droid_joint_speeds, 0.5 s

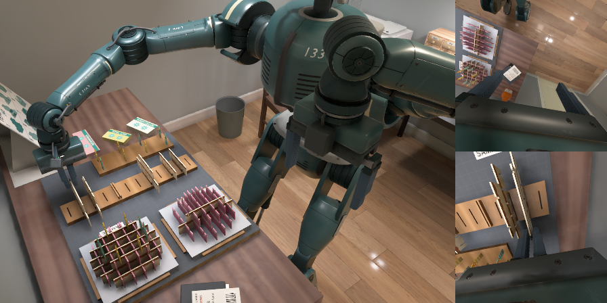R joints 86 35 -102 53 -83 77 -63, 597 -320 80, -1 0 -100, 99 -16 -1, 9. L joints 132 58 -104 103 -63 106 -133, 395 284 383, 0 0 -100, 0 100 0, 110. Torso joints 393. Base. Camera 778 477 771, -53 -56 -64, -73 69 0

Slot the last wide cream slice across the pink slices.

[0.05, 0.02, 0.01, 0.03, 0.00, 0.05, 0.01, 1.00, 0.00, 0.00, 0.00, 0.00, 0.00, 0.00, 0.00, 0.00, 0.000, 0.000, 0.000, 0.000]
